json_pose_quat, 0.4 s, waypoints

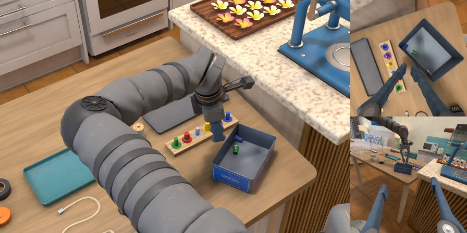R 401 -249 146, 53 83 -18, 82 -45 34, 124. L 629 178 83, 17 -18 -97, -99 -2 -17, 13. Camera -194 350 935, 72 -6 -69, -10 -99 -2
{"right": {"position": [0.401, -0.249, 0.146], "rotation": [0.203, -0.597, -0.483, -0.607], "gripper": 0.124}, "left": {"position": [0.629, 0.178, 0.083], "rotation": [0.003, 0.704, -0.699, 0.125], "gripper": 0.013}}

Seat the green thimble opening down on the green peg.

{"right": {"position": [0.400, -0.249, 0.146]}, "left": {"position": [0.610, 0.137, 0.082], "rotation": [-0.017, 0.608, -0.793, -0.029]}}
